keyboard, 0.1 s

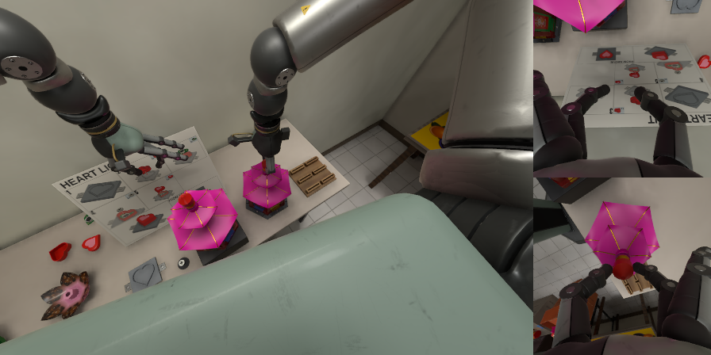R 1 452 310, 0 100 0, -23 0 97, 28, tips 0 -23 145, 23 98 133, 0 23 147, -23 103 129. L -330 414 270, 1 100 0, -90 0 -44, 35, tips 0 27 145, 23 -103 129, 0 -26 147, -23 -102 129. Base. Head -20 60. Camera 1489, 0 87 50, 100 0 0

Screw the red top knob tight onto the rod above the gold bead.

R> f1 e11 x17 thumb 0 1 0 middle 0 2 0 L> x1
